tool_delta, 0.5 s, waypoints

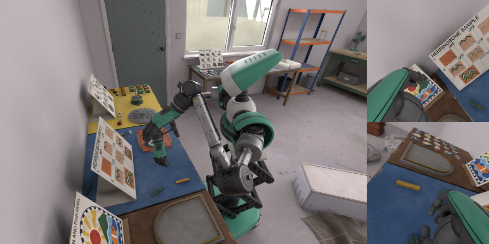R -74 797 773, 24 97 -1, 9 -3 -100, 10, tips 18 29 107, 17 65 108, 7 43 74, -10 41 66, -22 39 60. L -67 434 562, 0 100 0, 98 0 20, 96, tips 15 12 123, 21 -106 124, 4 -106 125, -13 -107 122, -28 -104 102. Base. Camera 837, 2 55 84, 100 -3 0

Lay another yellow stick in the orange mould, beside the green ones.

R522609519510497473501t500499499i500500500m500500499r500500500l500500500 L500500500500500500500 B500500500
